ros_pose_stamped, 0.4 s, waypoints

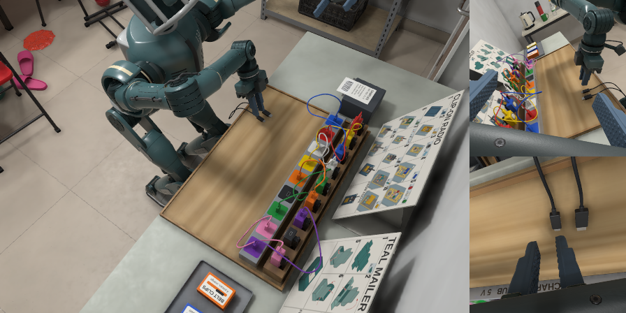R 394 1 64, 40 -16 -90, 13 98 -12, 20. L 477 287 305, -7 -98 -19, -77 18 -61, 110. Base. Camera 774 -768 1081, -29 47 -84, 85 52 0
right_pose: {position: {x: 0.3938, y: 0.0012, z: 0.0640}, orientation: {x: 0.049, y: 0.974, z: -0.073, w: 0.211}}
right_gripper: {position: 0.0197}
left_pose: {position: {x: 0.4769, y: 0.2871, z: 0.3047}, orientation: {x: 0.309, y: -0.708, z: 0.561, w: 0.297}}
left_gripper: {position: 0.1100}
base: {forward: 0.0000, left: 0.0000, turn_left: 0.000}

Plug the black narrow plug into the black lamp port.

right_pose: {position: {x: 0.3959, y: 0.0083, z: 0.0227}, orientation: {x: 0.082, y: 0.968, z: -0.018, w: 0.235}}
left_pose: {position: {x: 0.4769, y: 0.2870, z: 0.3048}, orientation: {x: 0.309, y: -0.708, z: 0.561, w: 0.298}}
base: {forward: 0.0000, left: -0.0001, turn_left: 0.000}
